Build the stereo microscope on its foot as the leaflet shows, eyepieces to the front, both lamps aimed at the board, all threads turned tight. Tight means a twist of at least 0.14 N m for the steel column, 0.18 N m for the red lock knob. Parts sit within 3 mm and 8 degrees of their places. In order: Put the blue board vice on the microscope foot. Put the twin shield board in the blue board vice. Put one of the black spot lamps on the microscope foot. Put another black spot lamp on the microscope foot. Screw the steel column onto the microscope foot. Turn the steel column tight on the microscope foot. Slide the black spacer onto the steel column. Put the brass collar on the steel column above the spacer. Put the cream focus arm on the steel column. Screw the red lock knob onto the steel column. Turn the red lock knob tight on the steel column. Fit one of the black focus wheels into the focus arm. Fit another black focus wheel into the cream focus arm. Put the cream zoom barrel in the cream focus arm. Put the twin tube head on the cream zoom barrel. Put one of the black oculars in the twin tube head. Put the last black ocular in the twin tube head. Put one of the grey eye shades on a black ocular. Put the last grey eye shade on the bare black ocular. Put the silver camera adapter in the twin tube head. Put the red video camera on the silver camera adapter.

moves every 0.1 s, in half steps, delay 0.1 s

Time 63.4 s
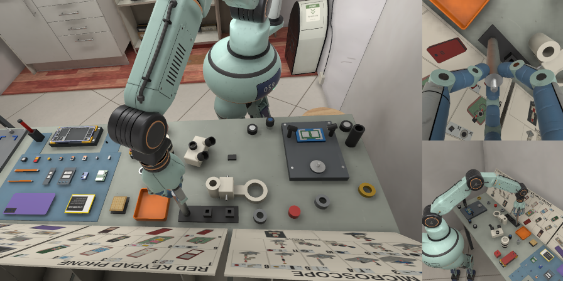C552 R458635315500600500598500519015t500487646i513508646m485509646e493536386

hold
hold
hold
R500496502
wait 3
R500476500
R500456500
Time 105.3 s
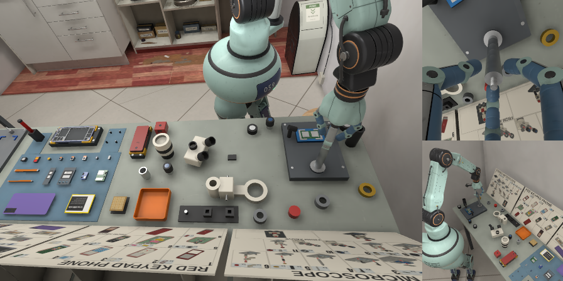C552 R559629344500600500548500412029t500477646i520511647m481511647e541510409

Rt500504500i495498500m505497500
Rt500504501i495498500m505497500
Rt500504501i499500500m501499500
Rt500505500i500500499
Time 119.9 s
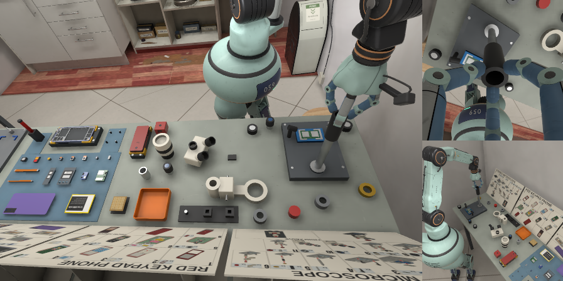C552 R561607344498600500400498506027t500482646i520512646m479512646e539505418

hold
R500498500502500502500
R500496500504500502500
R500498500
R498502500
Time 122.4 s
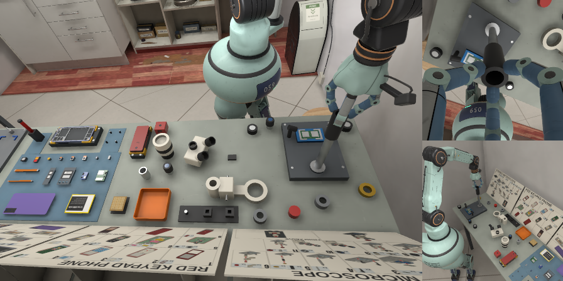C552 R561607344498600501400498506027t500482646i520511646m480512646e539505417

R500510500
R500506500
R500502500
hold
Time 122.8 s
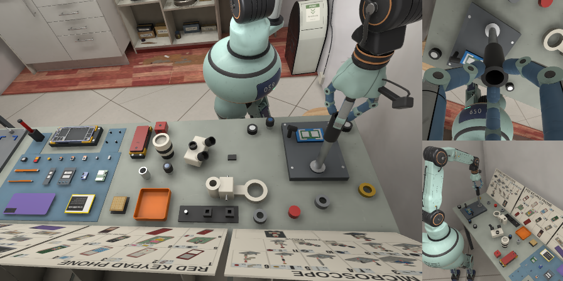C552 R561609344498600501400498506027t500481646i520511646m480513646e539505417

hold
R498506502i484492493m515490492
R498514502498500498500
R500522500
R500530500
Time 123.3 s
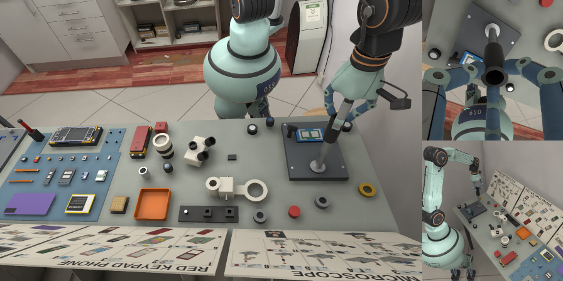C552 R560611344498600501400498506027t500481646i520511646m480512646e539505416

R500544500
R500556500
R500566500
R500568500
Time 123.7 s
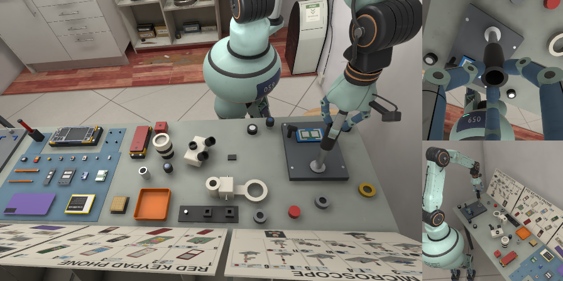C552 R560620344498600501400498506027t500481646i520511646m480512646e540508412

R500572500
R500570500
R500562500
R500552500
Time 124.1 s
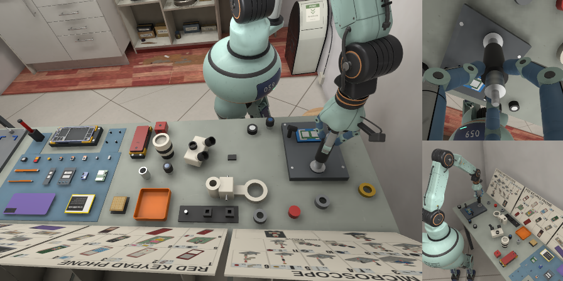C552 R560636344498600501400498506027t500481646i520511646m480512646e543514405

R500536500
R500522500
R500514500
R500510500
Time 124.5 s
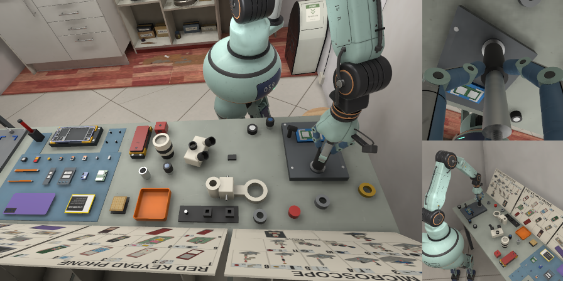C552 R560644344498600500400498506027t500481646i520511646m480512646e544518401

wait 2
R500504500t500507497i492496497m508495497
Rt500501500i499500500m501500500
Rt500498500i502501500m498501500
Rt500496500i503502500m497502500
Rt500487500i508504500m492504500
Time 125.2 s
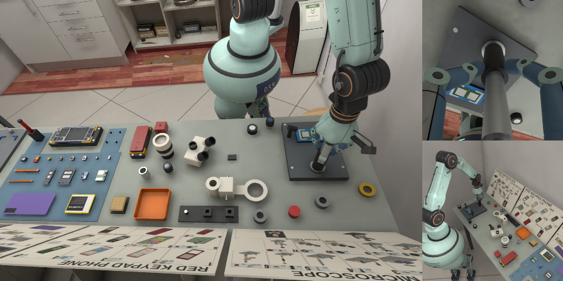C552 R560645344499600500400499506030t500480647i521512646m478513646e544518400

Rt500488500i509505500m492504500
Rt500492500i504502501m497502501
Rt500498500
Ri499499500m501499500
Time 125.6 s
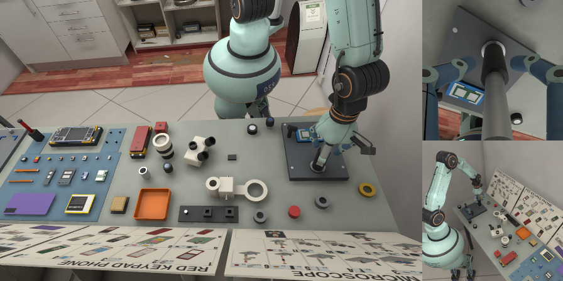C552 R560646344499600500400498506050t500468647i529517646m471517646e545518400

hold
hold
R500470500t500495500i504503500m495502500
R500438500
R498416502
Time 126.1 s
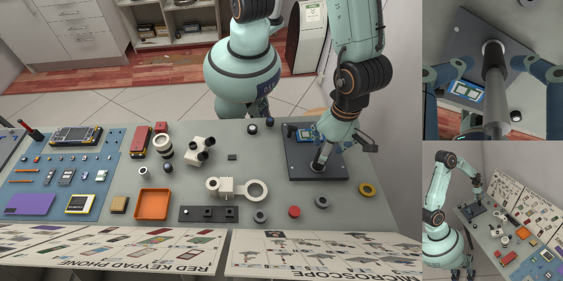C552 R560641344499600500400499506053t500465647i529517647m470517646e544517401

R500408502t500499500m499501500
R502414500
R506434500502502500500
R526466496502506500500
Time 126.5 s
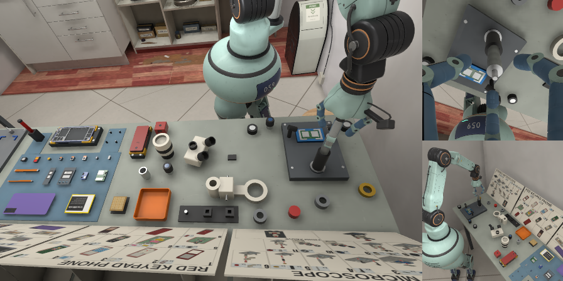C552 R561623344499600500400499506058t500463647i532519647m468518647e541509411

R550498488500510500500
R564530476500514500500
R570550464500516498500
R566564458500518498500
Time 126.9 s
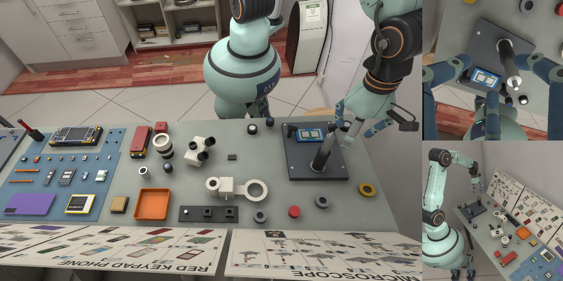C552 R572624340499600501401499514058t500463647i532519647m468518647e545512409

R560572454498518498500
R556580456498516498500
R550584458498514498500
R542588462498512498500
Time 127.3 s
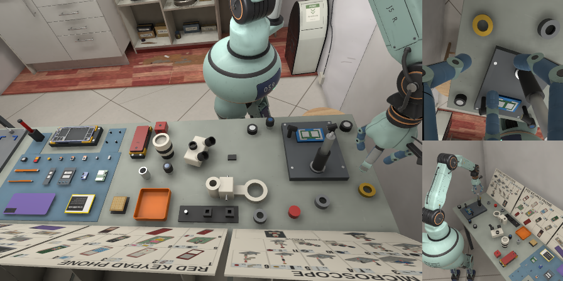C552 R585640330499600501404499527058t500463647i532519647m468518647e554525396

R530588470498508498500
R518574482
R506552494498502500500
R500528498
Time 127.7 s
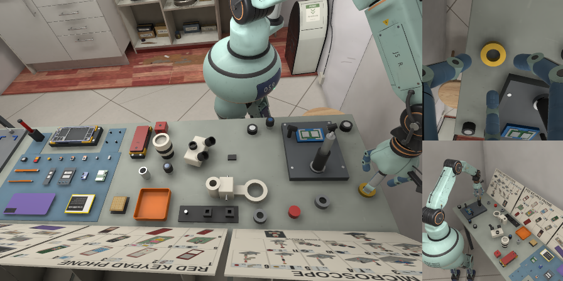C552 R590657325500600501405499532058t500463647i532519647m468518647e560540387

hold
hold
hold
R498510498
R498518496500500498500
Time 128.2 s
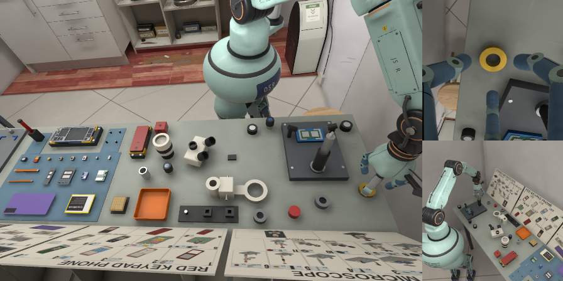C552 R590659325499600500405499532058t500463647i532519647m468518647e560542386

R498528496
R500534498
R500534500
R500528502
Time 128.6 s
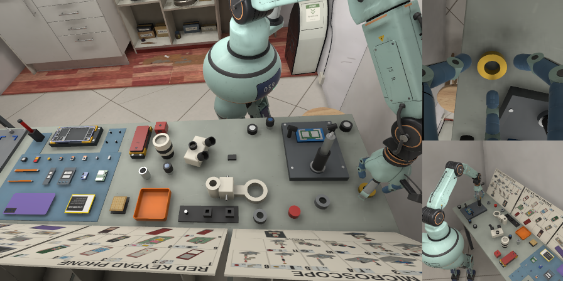C552 R590665324500600500405500532058t500463647i532519647m468518647e561546385

R500518500
R500512500
hold
hold
